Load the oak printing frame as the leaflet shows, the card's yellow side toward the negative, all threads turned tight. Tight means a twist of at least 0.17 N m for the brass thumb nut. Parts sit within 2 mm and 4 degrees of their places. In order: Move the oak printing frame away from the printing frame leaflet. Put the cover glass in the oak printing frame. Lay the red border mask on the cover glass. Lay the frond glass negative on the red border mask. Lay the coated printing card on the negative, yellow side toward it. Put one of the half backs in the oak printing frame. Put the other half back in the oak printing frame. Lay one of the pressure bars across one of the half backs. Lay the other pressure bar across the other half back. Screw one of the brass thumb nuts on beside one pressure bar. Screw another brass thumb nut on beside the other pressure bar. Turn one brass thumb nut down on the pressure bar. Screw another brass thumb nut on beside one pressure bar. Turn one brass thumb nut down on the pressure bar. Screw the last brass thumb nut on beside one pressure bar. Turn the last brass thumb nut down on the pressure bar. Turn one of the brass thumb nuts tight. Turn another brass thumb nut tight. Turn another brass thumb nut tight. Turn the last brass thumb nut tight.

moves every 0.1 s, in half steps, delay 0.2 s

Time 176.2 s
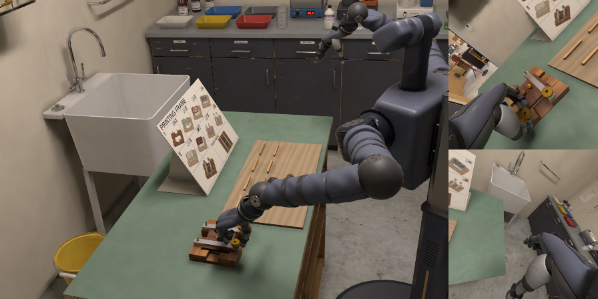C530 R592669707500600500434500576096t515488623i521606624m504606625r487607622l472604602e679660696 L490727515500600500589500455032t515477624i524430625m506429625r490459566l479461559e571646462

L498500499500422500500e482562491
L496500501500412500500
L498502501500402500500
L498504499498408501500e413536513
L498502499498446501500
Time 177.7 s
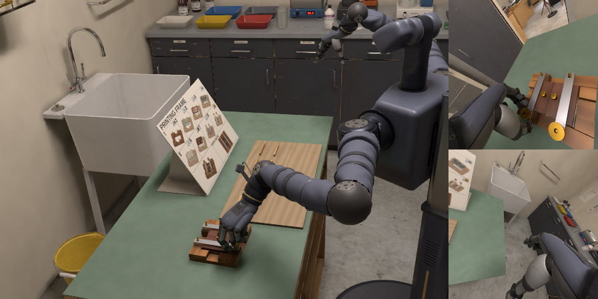C530 R592669707500600500434500576096t515488623i521606624m504606625r487607622l472604602e679660696 L490728515499600500585501553032t515477624i524430625m506429625r490459566l479461559e556661463

Lt500496500i500504500m500505500
Lt500496500i500504500m500505500
Lt500496500i500504500m500505500
Lt500501500i500504500m500500499
Li500504500
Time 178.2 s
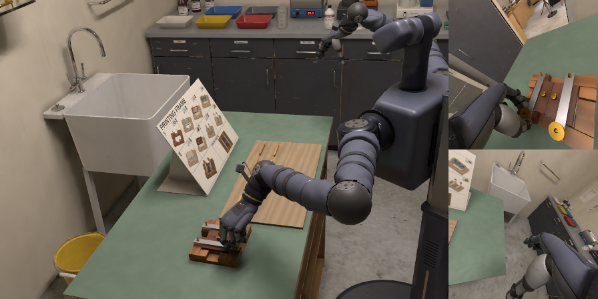C530 R592669707500600500434500576096t515488623i521606624m504606625r487607622l472604602e679660696 L490728515499600500585501553021t515471624i524436625m506436626r490459566l479461559e556661463

Lt501495499i500501500m500504499
Lt501489498i499503499m500507499r500500498l500499498
L502500501500502500500r500500497l501500497
L502502501501532498500t501489497i499504498m500507497r500500497l501499497
L502502499501576498500i499505498r500500497l501499498
L502500499500596500500t500488497m500508497r500500497l500500498
L502500499500594500500t500486496i499506498r500500497l500500498e558454500
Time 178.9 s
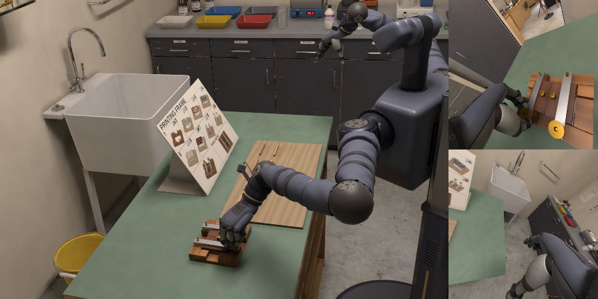C530 R592669707500600500434500576096t515488623i521606624m504606625r487607622l472604602e679660696 L490728515500600500590500545018t515470624i523438625m506437626r490459563l479461557e559660462

L502502501502582501500t499485496i499507498m500508497r500500497l500500498
L500500500501564502500m500509497r500500497l500499498
L500500500502550501500l500499498
L500500500502544501500t499485495r500499498l500499498e477440523
L498500499500540500500
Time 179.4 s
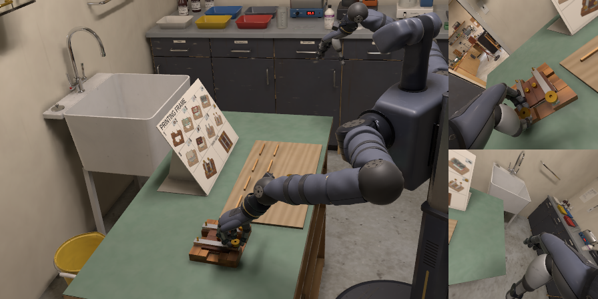C530 R592669707500600500434500576096t515488623i521606624m504606625r487607622l472604602e679660696 L490728515500600499595500469017t516470624i524438625m506437625r490460559l479460553e571647462

L498500499499542502500
L499500498500552500500r499499499l500499499
L499500498500562500500
L500502500500566500500
L499502502500580500500
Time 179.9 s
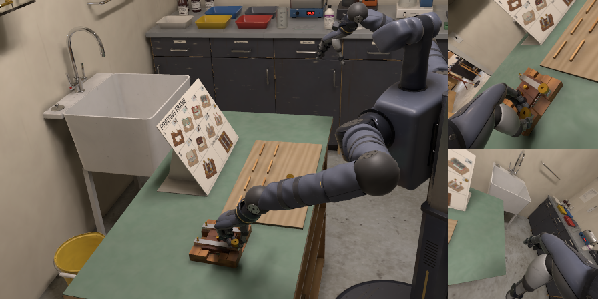C530 R592669707500600500434500576096t515488623i521606624m504606625r487607622l472604602e679660696 L490728515500600499574500433017t516470624i524438625m506438626r490458557l478458551e570646462

L499500502501598498500
L499500502501608498500
L499502502498610499500
L499500502498610499500t498484495i499505498m500508496r500499499
L499500502498612499500
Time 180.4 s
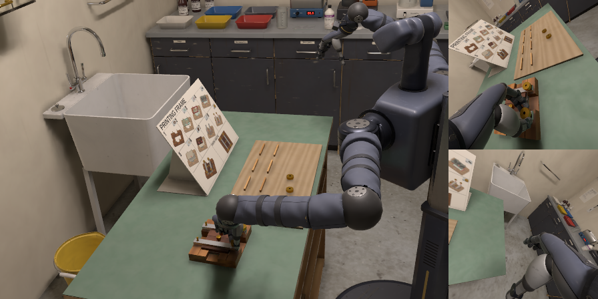C530 R592669707500600500434500576096t515488623i521606624m504606625r487607622l472604602e679660696 L490728515499600500503500400017t516470624i524438625m506438625r490458556l478458551e559665462

L499500502499612498500
L499500502497610497500
L499500502496610499500
L501500502498610499500
L501500502498578499500t497485495i499506499
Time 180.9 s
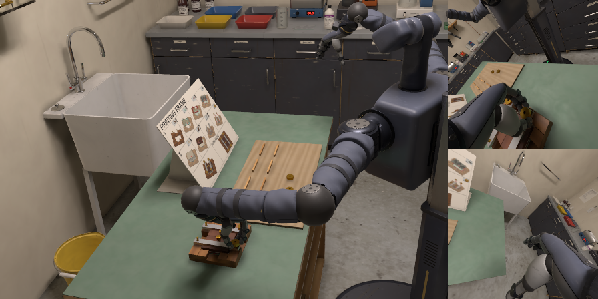C530 R592669707500600500434500576096t515488623i521606624m504606625r487607622l472604602e679660696 L490728515499600501417500445017t516470624i524438625m506438625r490457556l478458551e536667471

L500500500498534499500
hold
hold
L500500500t498486496i499505498m500507497
L500500500498498499500t499494499i500502500m500504499
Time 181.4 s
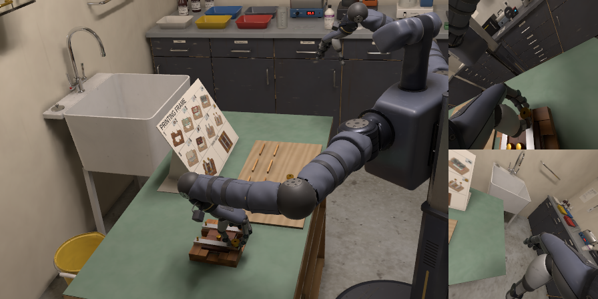C530 R592669707500600500434500576096t515488623i521606624m504606625r487607622l472604602e679660696 L490728515500600501400500497017t515470624i524438625m506438625r490457556l478458551e529666477

L500500500498496499500t501500500i500499500m499500500
L500500500500488500500t501502500i500498500m500498500
L500498500499452502500t500503500i500497500m500497500e519504485
L500496500500412500500t500503500i500496500m500496500
L501496498500396500500t500505500i500493500m500494500r500501502l500501501
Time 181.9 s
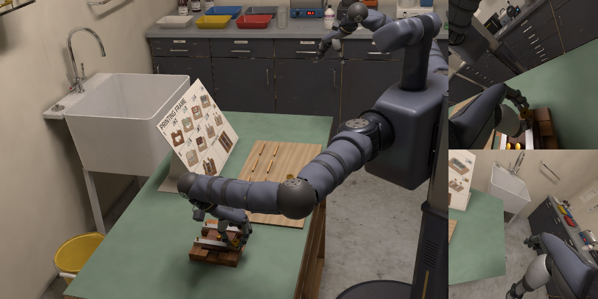C530 R592669707500600500434500576096t515488623i521606624m504606625r487607622l472604602e679660696 L490728515500600500400500493020t515472624i524437625m506436625r490457556l478458551e529666477

L501498496500392500500i500495500r500502506l501503503e568500459
L502500499502392501500t500502500r500501504l500502504
L502500501502392501500r500502504l501501506
L502498499500392500500r500501505
L502498499502392501500l501501504
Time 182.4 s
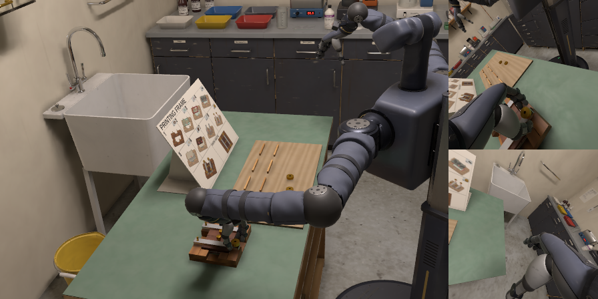C530 R592669707500600500434500576096t515488623i521606624m504606625r487607622l472604602e679660696 L490728515500600500445500416033t515477624i524429625m506430625r490459560l478460554e544666467

L500498500501392502500r500499503l500500502
L500500500499394502500l500500501e580454487
L502498501499408502500r500500501
L502498501501424502500
L500500500499432502500
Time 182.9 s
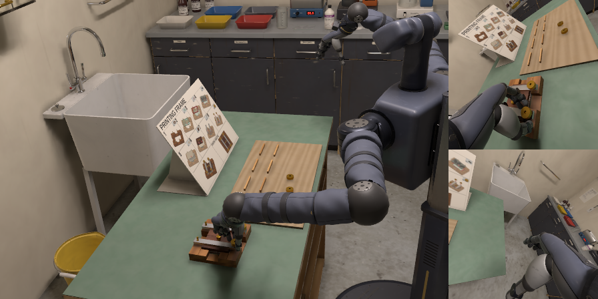C530 R592669707500600500434500576096t515488623i521606624m504606625r487607622l472604602e679660696 L490728515501600499541499409033t515477624i524429625m506429625r490460565l479461559e566659461

L500500500499444502500
L501500502502458501500
L501500502502464501500e480444526
L501500502502466501500
L502500501502466501500
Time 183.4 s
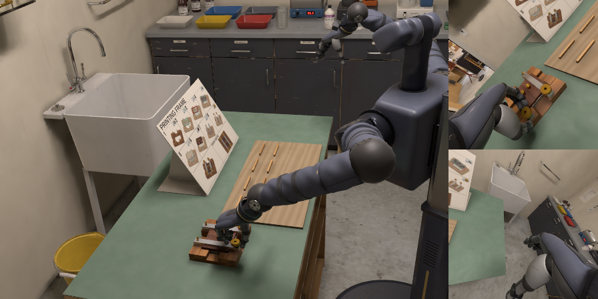C530 R592669707500600500434500576096t515488623i521606624m504606625r487607622l472604602e679660696 L490727515500600500585500447033t515477624i524429625m506429625r490460566l479461559e567635467

L501500498500464500500
L501500498499450498500
L500502500499426498500
L498500501500408500500
L496502501499398502500
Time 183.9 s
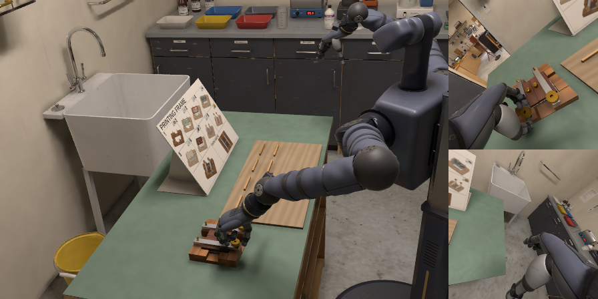C530 R592669707500600500434500576096t515488623i521606624m504606625r487607622l472604602e679660696 L491728515501600500598499480033t515477624i524429625m506429625r490460566l479461559e569643464

L498502499498410501500
L499502502498450499500
hold
hold
L502500499
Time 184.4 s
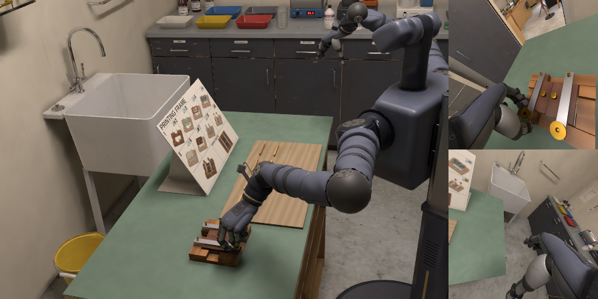C530 R592669707500600500434500576096t515488623i521606624m504606625r487607622l472604602e679660696 L490728515499600500585501552033t515477624i524429625m506429625r490460566l479461559e555654464

L501500498500500500500
hold
hold
hold
Lt500495500i500505500m500505500
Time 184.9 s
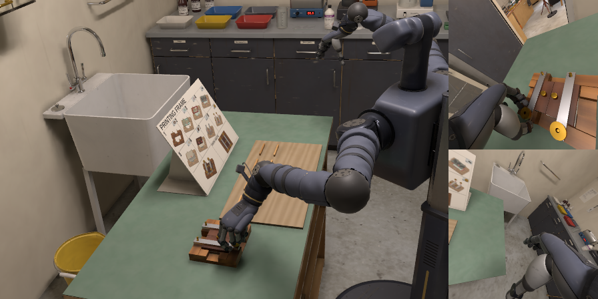C530 R592669707500600500434500576096t515488623i521606624m504606625r487607622l472604602e679660696 L490728515499600500585500553033t515477624i524429625m506429625r490460566l479461559e555654464

hold
Lt500495500i500505500m500505500
Lt500496500i500505500m500505500
Lt500498500i500505500m500505500
Lt500501500i500505500m500505500
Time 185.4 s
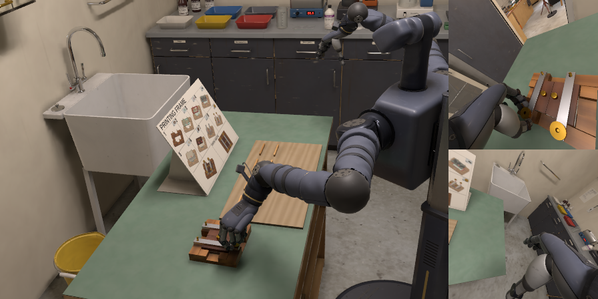C530 R592669707500600500434500576096t515488623i521606624m504606625r487607622l472604602e679660696 L490728515500600500585500553023t515472624i524434625m506434625r490460566l479461559e555654464

Lt500498499i499502499m500501499
Lt501491498i499504499m500503498r500500499l500500499
Lt501484496i499506498m500505497r500500497l500500497
Lt502483495i499508497m500507497l501500497
L500500500500516500500r500500497e518500495
L499500502500558500500m499508497r500500497l501499498
